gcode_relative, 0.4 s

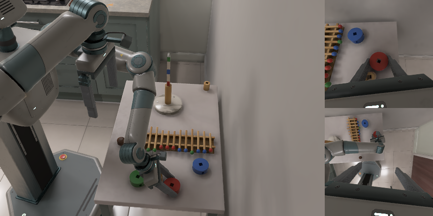R 498 -157 482, 0 0 -100, 0 -100 0, 128. L 697 -99 20, 50 20 -84, 38 -93 0, 66. Base. Camera 861 -749 1082, -22 69 -69, 95 30 0

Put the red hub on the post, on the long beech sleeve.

T2 G91 G1 X1.2 Y1.5 Z11.9 A-0.1 B0.0 C0.0 S55.6
